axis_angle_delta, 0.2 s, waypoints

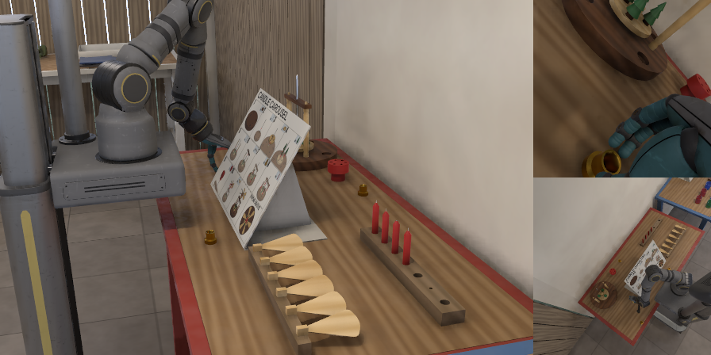R 317 275 30, 0 0 -100, 100 1 0, 24, tips 13 22 104, 20 59 105, 6 59 105. Base. Camera 56 -1379 594, 22 92 -34, 97 -24 -2

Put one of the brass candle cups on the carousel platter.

position: 0.0 0.0 -0.6; rotation: 0.72 -0.68 -0.15 0.1; gripper: 2.5; thumb: 0.0 -0.1 0.0; index: 0.0 -0.2 0.0; middle: 0.0 -0.2 0.1
base: 0.0 0.1 0.0
